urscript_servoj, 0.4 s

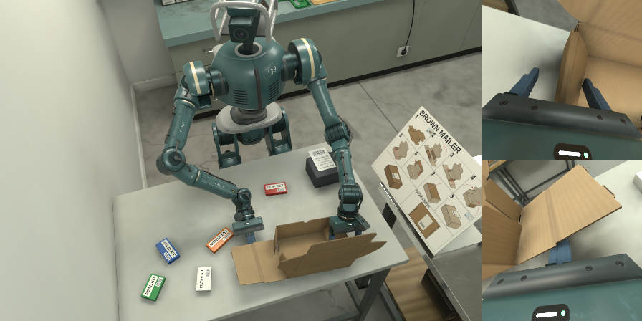R joints 73 30 -121 92 -5 -62 -51, 587 -160 20, 89 -4 -46, -12 -98 -14, 0. L joints 48 10 -29 57 29 -71 -162, 662 152 32, 41 -16 -90, -4 -99 16, 85. Torso joints 437. Base. Camera 1217 -277 1284, -64 11 -76, 25 96 -8
servoj([1.2797, 0.5259, -2.1069, 1.5975, -0.0849, -1.0850, -0.8880]) # right
rq_move(255) # right
servoj([0.8311, 0.1706, -0.5138, 0.9922, 0.5120, -1.2383, -2.8318]) # left
rq_move(58) # left
set_torso([0.437])
set_base([0.000, 0.000, 0.0000])

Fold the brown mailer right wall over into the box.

servoj([1.2802, 0.5263, -2.1067, 1.5988, -0.0845, -1.0855, -0.8884]) # right
servoj([0.8916, 0.1086, -0.6079, 0.9347, 0.4033, -1.3428, -2.7613]) # left
set_base([0.000, 0.000, -0.0003])
